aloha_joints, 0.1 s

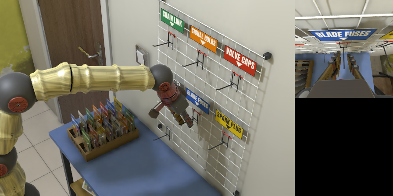R joints 0 -5 20 90 9 49 -20, 642 29 312, 43 11 -89, 26 -97 0, 22. Torso joints 91. Base. Camera 133 -851 1249, 29 71 -64, 92 -39 -1
[0.007, -0.092, 0.355, 1.573, 0.154, 0.857, -0.343, 0.17, 0.091, 0.000, 0.000, 0.000]

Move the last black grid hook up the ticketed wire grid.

[0.007, -0.093, 0.355, 1.573, 0.154, 0.857, -0.343, 0.23, 0.091, 0.000, 0.000, 0.000]
